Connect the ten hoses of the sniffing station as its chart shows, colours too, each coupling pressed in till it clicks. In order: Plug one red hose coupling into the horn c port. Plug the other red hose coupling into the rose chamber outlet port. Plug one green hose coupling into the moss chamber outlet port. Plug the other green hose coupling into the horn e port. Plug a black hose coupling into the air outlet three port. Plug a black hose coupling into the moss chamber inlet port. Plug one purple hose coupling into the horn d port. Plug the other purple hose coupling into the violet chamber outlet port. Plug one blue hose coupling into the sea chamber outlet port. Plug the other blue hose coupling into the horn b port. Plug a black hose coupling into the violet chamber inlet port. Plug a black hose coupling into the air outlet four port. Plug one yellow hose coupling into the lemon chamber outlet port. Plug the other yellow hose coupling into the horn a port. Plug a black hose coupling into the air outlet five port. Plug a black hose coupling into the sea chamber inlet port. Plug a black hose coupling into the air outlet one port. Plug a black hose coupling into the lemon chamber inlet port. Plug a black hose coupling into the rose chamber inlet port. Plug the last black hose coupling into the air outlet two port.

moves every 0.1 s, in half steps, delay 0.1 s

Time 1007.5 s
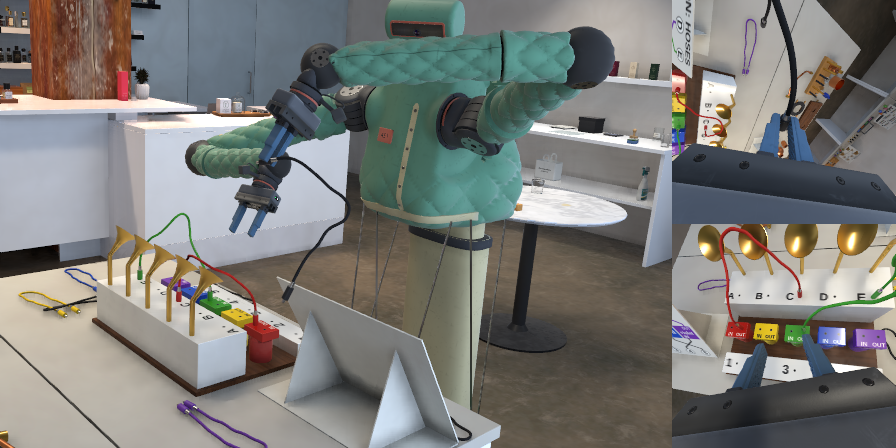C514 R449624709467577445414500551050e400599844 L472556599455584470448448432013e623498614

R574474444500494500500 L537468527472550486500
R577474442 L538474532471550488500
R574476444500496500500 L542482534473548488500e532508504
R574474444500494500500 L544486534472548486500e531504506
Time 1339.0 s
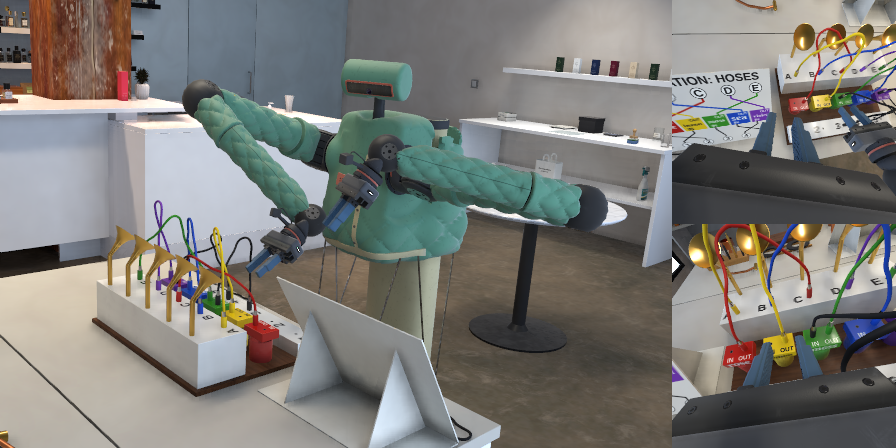C514 R458645698437554444433498574032e408545791 L503603658443579476462500592023e657586684

R535504600530502488500
R532512605532500488500
R520516604534500487500
R510516602534500487500
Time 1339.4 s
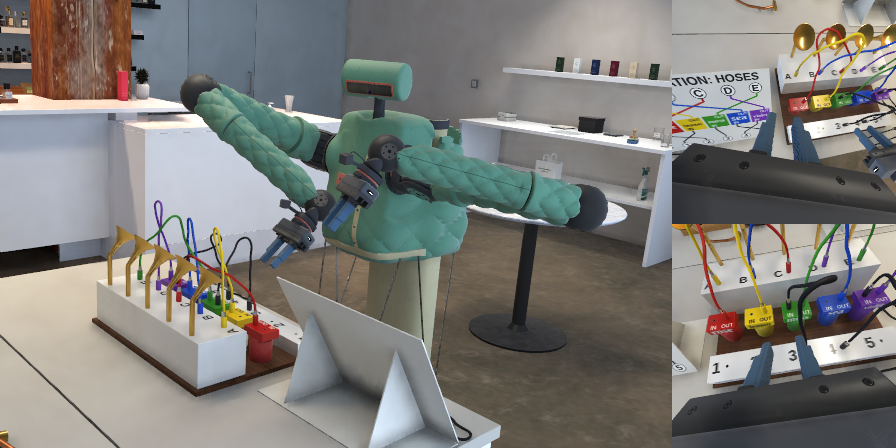C514 R466645717441567455432489573032e405542795 L503603658443579476462500592023e657586684

R490516598532500484500
R475516595532500484500
R455516589532500484500
R446514583532498484500e441510575
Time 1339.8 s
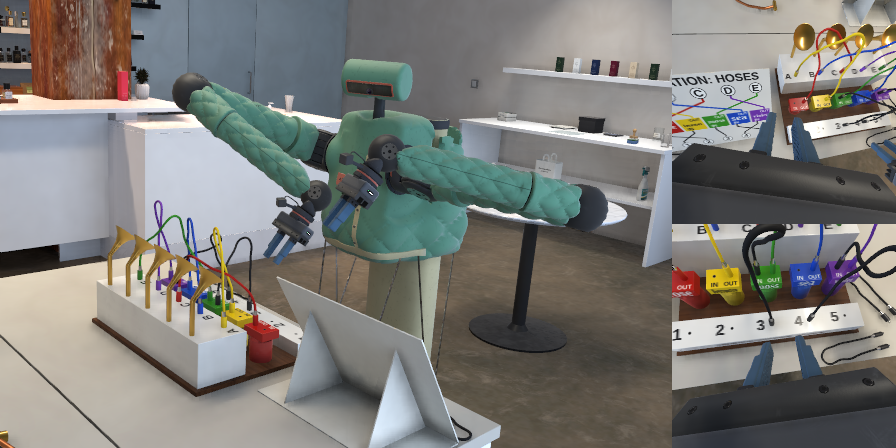C514 R465649736449581472430479569032e396542805 L503603658443579476462500592023e657586684

R438514580531498482500e440512584
R438514584531498482500
R436514586531498482500
R438514584531496482500
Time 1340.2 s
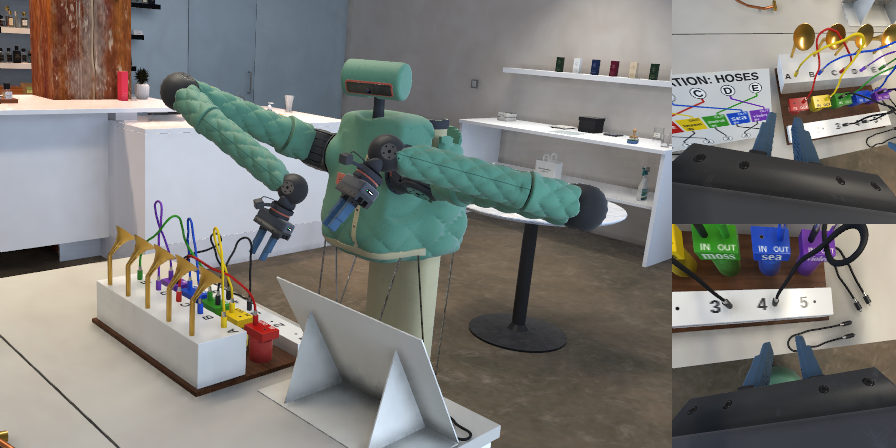C514 R453652753459591490426473562032e384544823 L503603658443579476462500592023e657586684

R436512586531496480500e450524598
R436512586531496480500e456522597
R436510586529496480500e462524596
R436512586529496480500e465528594
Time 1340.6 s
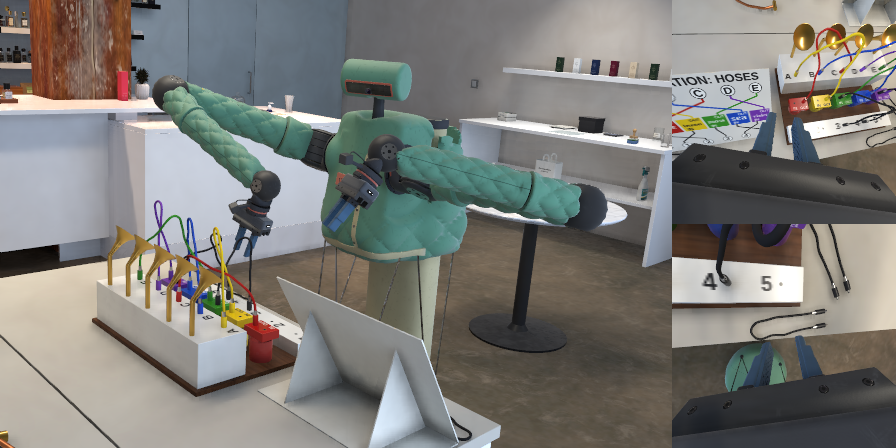C514 R440655770472596509421472554032e373548844 L503603658443579476462500592023e657586684

R438510582527496478500e471530591
R436510582527498478500e476532587
R433508571527498478500e479532578
R429508559527496478500e486528559
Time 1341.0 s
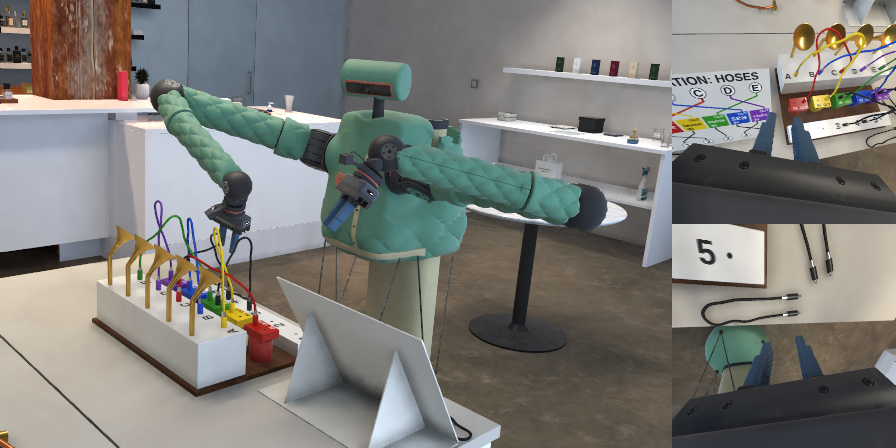C514 R426658787487595527415475546032e367553866 L503603658443579476462500592023e657586684

R424508538526496475500
R419506519526496475500
R409506503526496475500
R410506492523496477500
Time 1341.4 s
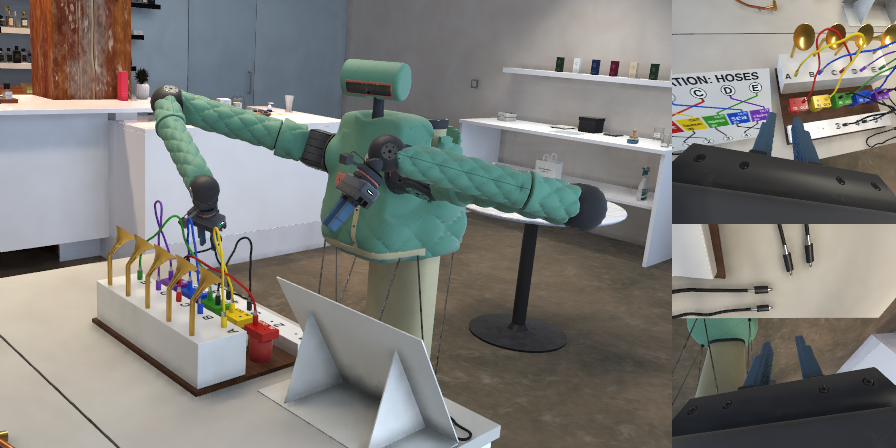C514 R411660795502589545410482540032e364559877 L503603658443579476462500592023e657586684

R415508486521498477500e497526463
R423512487521498477500
R437524489519498478500
R450540495517498482500
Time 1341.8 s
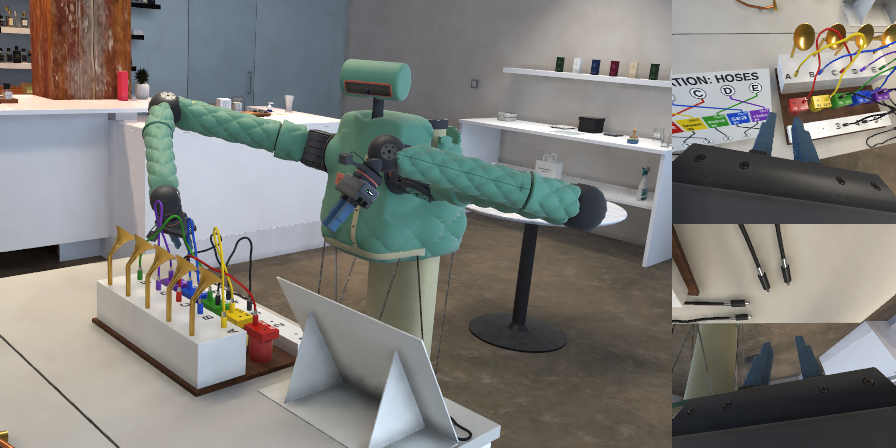C514 R393662793516579559407493536032e363564874 L503603658443579476462500592023e657586684

R468548498512498486500
R482548499507500491500e499536462
R494536501503500496500
R500524502
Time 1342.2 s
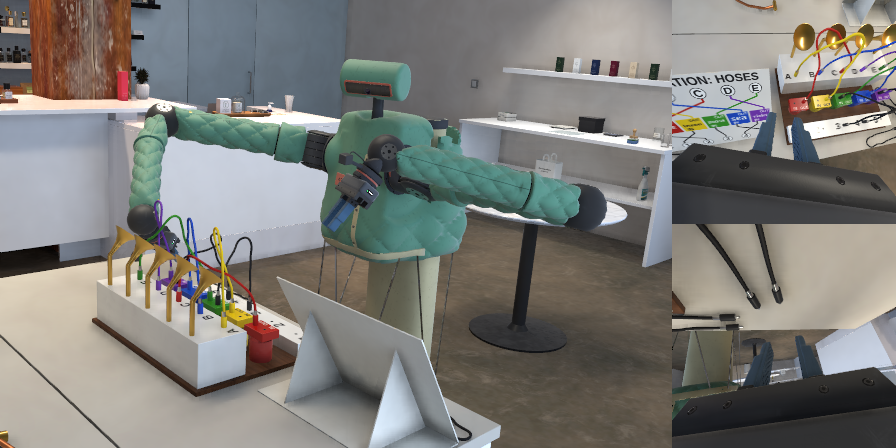C514 R385671791525571566406500535032e362572867 L503603658443579476462500592023e657586684

R502512502
hold
R500498502500500500500
hold
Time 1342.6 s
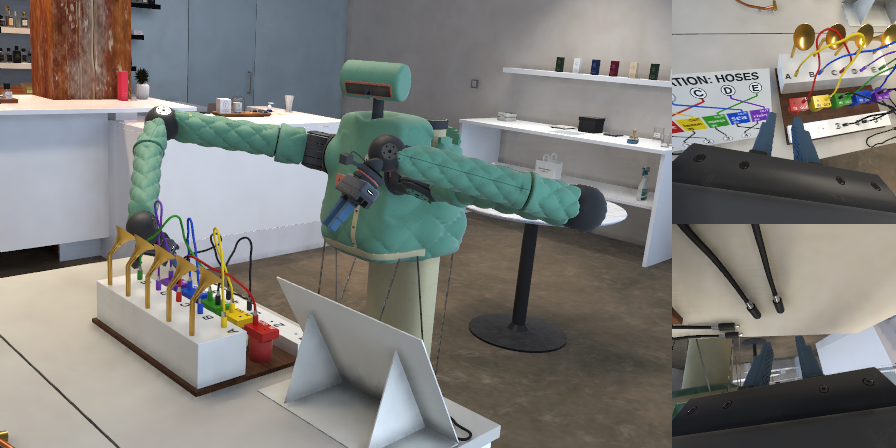C514 R385675791525571566406500535032e362574866 L503603658443579476462500592023e657587684

R500498502
R499506504
R499516504
R497530504
